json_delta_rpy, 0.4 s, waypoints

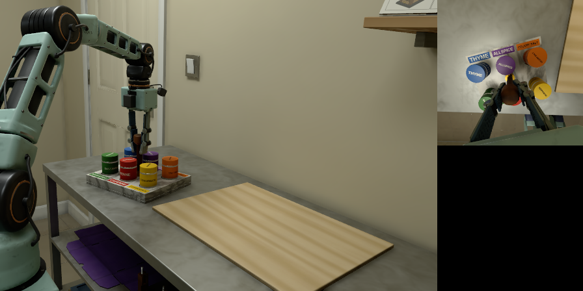R 487 335 125, 0 0 -100, 31 -95 0, 29. Base. Camera -78 -723 450, 62 74 -25, 77 -63 5

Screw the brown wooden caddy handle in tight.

{"arm": {"position": {"x": 0.9, "y": 0.4, "z": 2.0}, "rotation": {"roll": 0.2, "pitch": -0.1, "yaw": -48.1}, "grip": 0.11}, "base": {"forward": 0.6, "left": 0.6, "turn_left": 0.0}}
